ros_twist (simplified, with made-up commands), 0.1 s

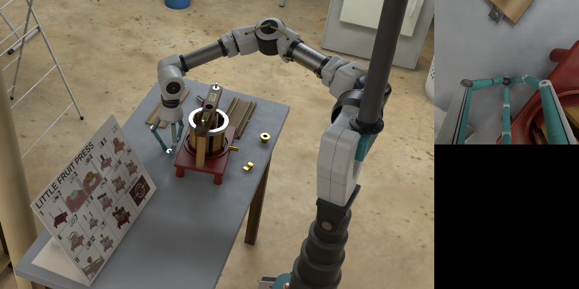R 626 -42 14, 0 0 -100, -94 -34 0, 19, tips 0 -15 199, 14 9 199, -14 8 199. Base. Camera -194 1241 1378, 33 -67 -66, -87 -50 7

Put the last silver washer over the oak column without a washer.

twist: {linear: {x: 0.000, y: 0.000, z: 0.000}, angular: {x: 0.00, y: 0.00, z: 0.00}}
gripper: {position: 0.011}
thumb: {thumb_x: 0.000, thumb_y: 0.015, thumb_z: 0.000}
index: {index_x: -0.012, index_y: -0.011, index_z: 0.000}
middle: {middle_x: 0.013, middle_y: -0.008, middle_z: 0.000}
cmd_vel: {linear: {x: 0.000, y: 0.000}, angular: {z: 0.00}}
